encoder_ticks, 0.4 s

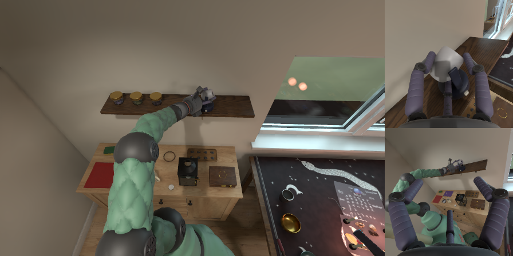R joints 14 -32 13 120 65 82 69, 312 -108 314, 27 96 -12, 96 -25 11, 102. L joints 44 -34 84 62 105 41 55, 556 506 84, 99 4 -14, 6 -98 18, 62. Torso joints 486. Camera 25 57 624, 45 48 -75, 73 -68 0
2210,1685,2198,3418,2786,2985,2828,102,2552,1659,2998,2753,3243,2512,2675,62,486

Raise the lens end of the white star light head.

2210,1684,2197,3418,2786,2985,2828,102,2551,1658,2996,2755,3242,2511,2677,80,486
